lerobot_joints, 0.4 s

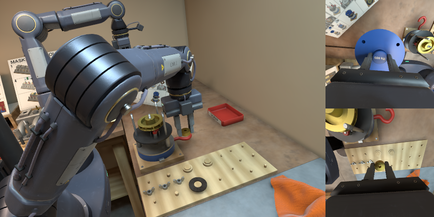R joints 2 39 43 88 -43 79 -37, 466 -56 169, 0 0 -100, 100 -2 0, 28. L joints -5 0 -10 87 -20 92 -5, 372 346 313, 0 0 -100, 0 -100 0, 43. Torso joints 458. Base. Camera 300 -563 525, 19 87 -45, 95 -28 -16
{"right_j1.pos": 2.1, "right_j2.pos": 39.4, "right_j3.pos": 43.3, "right_j4.pos": 88.4, "right_j5.pos": -42.9, "right_j6.pos": 79.0, "right_j7.pos": -36.9, "right_grip.pos": 26, "left_j1.pos": -5.5, "left_j2.pos": -0.1, "left_j3.pos": -9.5, "left_j4.pos": 86.5, "left_j5.pos": -20.2, "left_j6.pos": 91.9, "left_j7.pos": -5.1, "left_grip.pos": 39, "t1.pos": 457.6, "forward.pos": 0.0, "left.pos": 0.0, "turn_left.pos": 0.0}

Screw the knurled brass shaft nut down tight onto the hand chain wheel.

{"right_j1.pos": -4.6, "right_j2.pos": 41.6, "right_j3.pos": 52.9, "right_j4.pos": 83.4, "right_j5.pos": -43.6, "right_j6.pos": 89.5, "right_j7.pos": -62.7, "right_grip.pos": 0, "left_j1.pos": -5.5, "left_j2.pos": -0.1, "left_j3.pos": -9.5, "left_j4.pos": 86.3, "left_j5.pos": -20.2, "left_j6.pos": 92.2, "left_j7.pos": -5.1, "left_grip.pos": 30, "t1.pos": 457.4, "forward.pos": -0.1, "left.pos": -0.1, "turn_left.pos": 0.0}
